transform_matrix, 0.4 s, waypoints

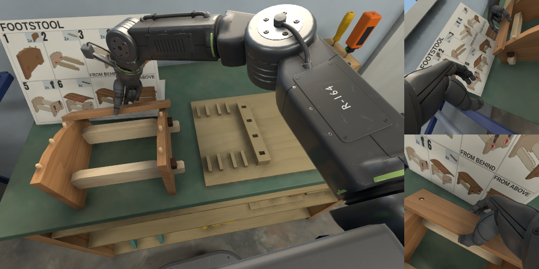R 562 113 866, -48 41 -78, 84 -4 -54, 51, tips 13 8 105, 20 73 107, 5 71 105, -9 36 47, -18 35 43. L 559 416 950, 0 0 -100, -71 71 0, 42, tips 12 -12 104, 20 -67 105, 6 -67 105, -8 -34 55, -18 -33 50. Base. Head -13 53. Camera 137 -26 1268, 57 -13 -81, -22 -98 0
right matrix: 0.249 0.843 -0.477 0.562 0.910 -0.035 0.412 0.113 0.331 -0.537 -0.776 0.866; gripper: 0.051; thumb: 0.013 0.008 0.105; index: 0.020 0.073 0.107; middle: 0.005 0.071 0.105; ring: -0.009 0.036 0.047; little: -0.018 0.035 0.043
left matrix: -0.708 -0.706 -0.003 0.559 -0.706 0.708 0.001 0.416 0.002 0.002 -1.000 0.950; gripper: 0.042; thumb: 0.012 -0.012 0.104; index: 0.020 -0.067 0.105; middle: 0.006 -0.067 0.105; ring: -0.008 -0.034 0.055; little: -0.018 -0.033 0.050
base: 0.000 0.000 0.000
head: -0.224 0.930

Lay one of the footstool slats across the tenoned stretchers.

right matrix: 0.256 0.844 -0.472 0.560 0.902 -0.033 0.430 0.112 0.347 -0.536 -0.770 0.863; gripper: 0.036; thumb: 0.013 0.027 0.102; index: 0.020 0.069 0.107; middle: 0.005 0.056 0.103; ring: -0.009 0.036 0.046
left gripper: 0.043; thumb: 0.012 -0.011 0.104; little: -0.017 -0.033 0.049
head: -0.222 0.929
